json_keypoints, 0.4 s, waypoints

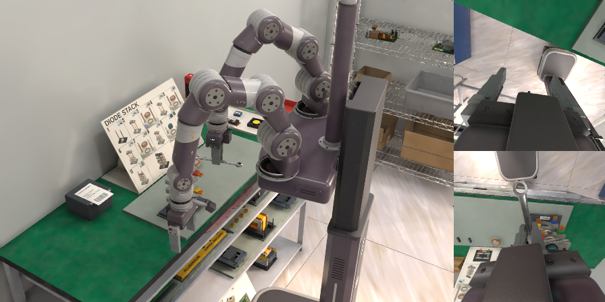R 306 78 215, 1 0 -100, -9 100 0, 13. L 278 398 140, 0 0 -100, 0 -100 0, 94. Base. Camera -354 1568 1324, 32 -77 -55, -92 -39 0
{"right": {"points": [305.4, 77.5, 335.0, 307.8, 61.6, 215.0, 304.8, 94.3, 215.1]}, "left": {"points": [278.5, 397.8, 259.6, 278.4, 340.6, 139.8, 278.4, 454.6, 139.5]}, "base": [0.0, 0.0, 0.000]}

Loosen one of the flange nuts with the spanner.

{"right": {"points": [311.9, 118.6, 356.0, 311.5, 109.3, 236.0, 312.1, 129.3, 236.1]}, "left": {"points": [279.6, 398.0, 259.2, 279.2, 340.8, 139.4, 279.2, 454.8, 139.1]}, "base": [-0.1, 0.0, 0.000]}
